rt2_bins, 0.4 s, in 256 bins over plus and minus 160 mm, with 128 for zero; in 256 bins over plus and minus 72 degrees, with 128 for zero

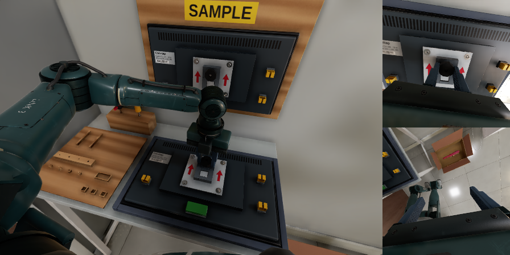R 305 -325 317, 0 -1 -100, 0 -100 1, 110. L 444 134 93, -1 0 -100, 6 -100 0, 32. Base. Head 24 41. Camera 106 34 533, 69 31 -66, 41 -91 0

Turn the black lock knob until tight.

0 128 128 128 128 128 128 0 128 128 128 127 128 50 191 128 128 128 128 128
